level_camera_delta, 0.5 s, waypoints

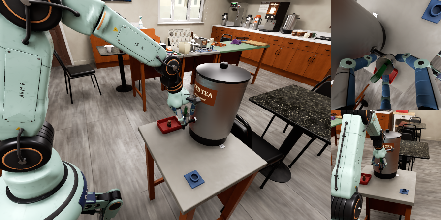R 95 399 536, 34 93 11, -89 36 -29, 50, tips 0 -33 146, 29 17 147, -29 17 146. Camera 1365, 1 57 82, 100 -3 0

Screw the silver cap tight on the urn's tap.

R500500500500500500487t500502500i493495500m507496500
